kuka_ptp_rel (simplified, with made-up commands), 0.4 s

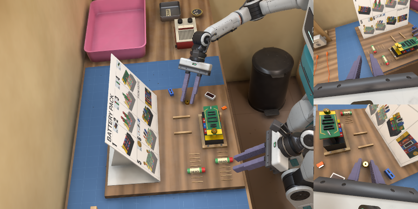R joints 48 35 -56 85 -101 54 -34, 574 -74 41, 29 63 -72, 91 -42 0, 30. L joints 69 104 -78 140 -123 39 40, 436 346 193, 73 -16 -67, -21 -98 0, 30. Torso joints 349. Base. Camera 606 1026 1266, 6 -66 -75, -100 1 -9

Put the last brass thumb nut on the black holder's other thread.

R: PTP_REL {A1 -0.03, A2 -0.02, A3 -0.01, A4 -0.05, A5 0.04, A6 -0.05, A7 -0.07}
R: GRIP(0.0)
